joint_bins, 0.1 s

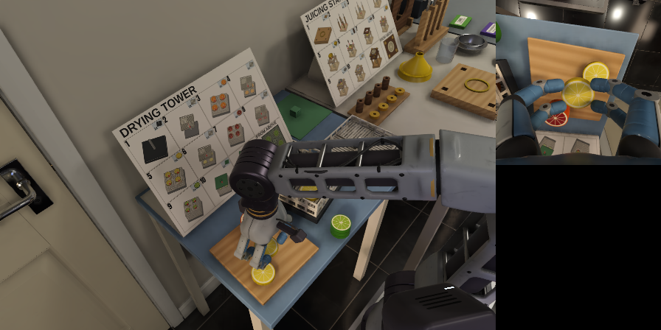R joints -26 -13 119 -1 74 -72, 587 136 864, 1 -1 -100, -14 99 -1, 34, tips 19 -26 130, 18 24 130, -18 26 130, -18 -26 131. Torso joints 79. Camera 301 393 1538, 52 -44 -73, -71 -70 -9

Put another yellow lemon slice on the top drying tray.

139 129 123 126 133 119 38 128 128 128 128 128 127 128 128 127 128 128 128 128
